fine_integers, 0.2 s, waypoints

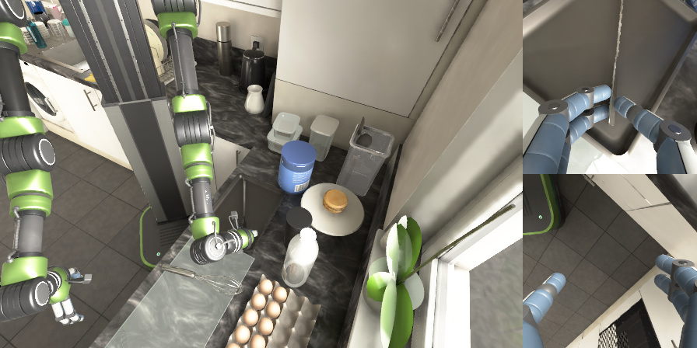R 600 -221 35, 0 0 -100, 100 0 0, 99, tips 0 -59 146, 12 57 147, -12 57 147. L 534 294 47, -57 23 -78, 22 97 13, 2, tips 0 13 145, 12 -7 147, -12 -6 146. Camera 985 186 873, -63 23 -75, 30 95 4
59980,-22067,3482,-22207,-22206,32,9882,0,-5880,14560,1152,5712,14672,-1152,5712,14672,53420,29359,4711,-2222,-24801,-2543,208,0,1252,14465,1152,-747,14671,-1151,-584,14572

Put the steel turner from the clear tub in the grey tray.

60034,-22078,3463,-22211,-22212,19,7878,0,-4680,14560,1151,4512,14672,-1151,4512,14672,53146,28272,5166,-2218,-24758,-2531,2983,0,2952,14565,1152,-2547,14671,-1151,-2584,14672
